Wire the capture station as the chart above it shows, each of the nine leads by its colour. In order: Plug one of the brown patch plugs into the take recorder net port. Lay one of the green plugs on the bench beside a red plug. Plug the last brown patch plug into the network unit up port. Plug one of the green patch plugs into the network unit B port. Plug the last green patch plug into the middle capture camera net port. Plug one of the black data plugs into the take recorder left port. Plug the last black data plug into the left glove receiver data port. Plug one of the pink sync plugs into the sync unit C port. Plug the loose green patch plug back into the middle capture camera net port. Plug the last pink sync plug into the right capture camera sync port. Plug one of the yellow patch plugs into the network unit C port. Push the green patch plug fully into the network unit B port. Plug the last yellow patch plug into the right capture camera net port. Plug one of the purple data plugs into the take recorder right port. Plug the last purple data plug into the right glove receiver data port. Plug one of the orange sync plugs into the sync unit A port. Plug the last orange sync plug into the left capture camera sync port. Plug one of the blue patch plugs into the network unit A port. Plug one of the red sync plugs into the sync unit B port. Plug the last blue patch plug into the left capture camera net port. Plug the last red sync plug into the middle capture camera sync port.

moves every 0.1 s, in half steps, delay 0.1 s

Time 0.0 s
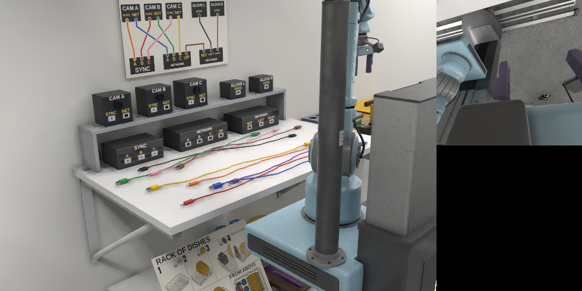C518 R609564619501600501577499564072e578499545

hold
B500495500
B500482500
B500467500
B500458499
B500458499
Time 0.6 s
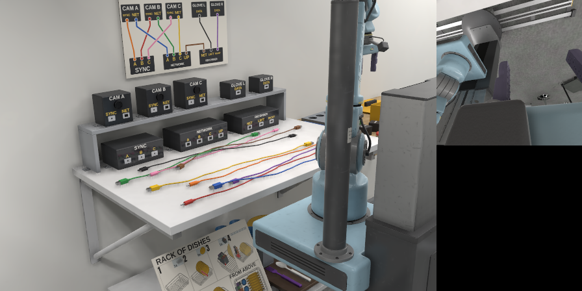C518 R617564626501600501577499564072e584499549

B500467500
B500483500
hold
hold
hold
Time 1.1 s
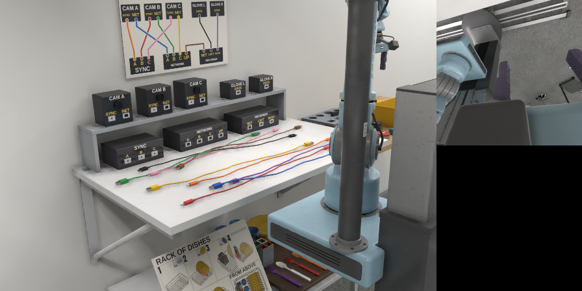C518 R626564633501600501577499564072e595499559

hold
hold
R493508512502502502500
R484518529504504504500
R473530548508504508500
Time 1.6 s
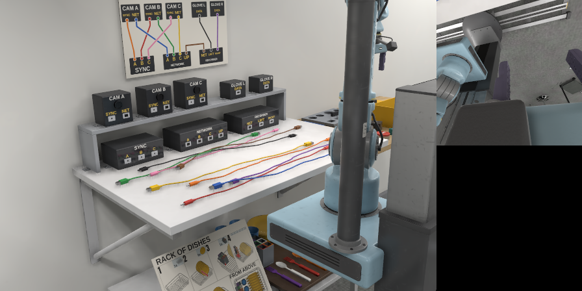C518 R624565635500600502578499563072e594499559

R466540560511506509500
R462546570513508509500
R456548577515510509500
R455550579515510511500
R455550579515508511500
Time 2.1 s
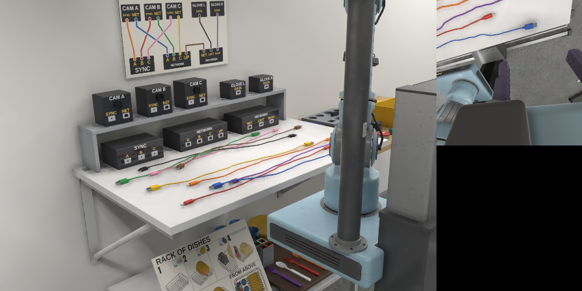C518 R614577653492599513582499557072e596503570

R459548579517508509500
R457548579517510509500
R455550579517510511500
R456548577517508511500
R460544572515508509500
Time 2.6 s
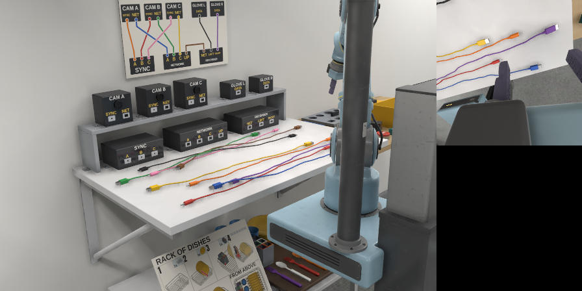C518 R602591675484595528586500550072e598509585

R466538562512508507500
R475528548510506505500
R484520533508504504500
R491510517
hold
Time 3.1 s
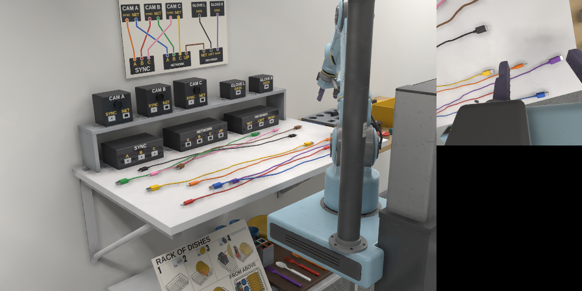C518 R596599688481591537589500546072e598516596

hold
hold
R496504508500506500460
R491510519500514500460
R484516531500522500460
R480522539500530500460
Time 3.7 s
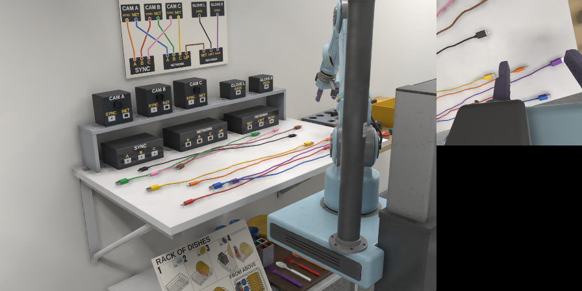C518 R594600690483591539591500541064e596517598

R479524545500534498470
R477526545500536498500
R475526548500536500500
R477526547500536500500
R477526549500536498500
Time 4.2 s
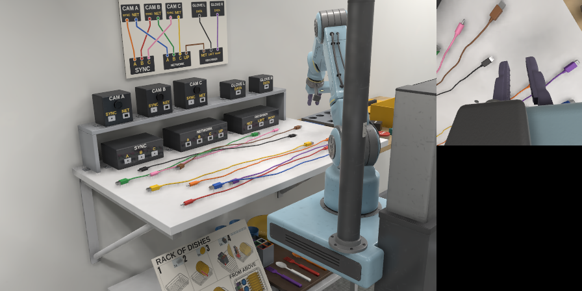C518 R589606702495591542599500511022e584525608

R477524547502536498500
R477526547502536500500
R477528547500536500500
R477528547500538500500
R479528543500536500500
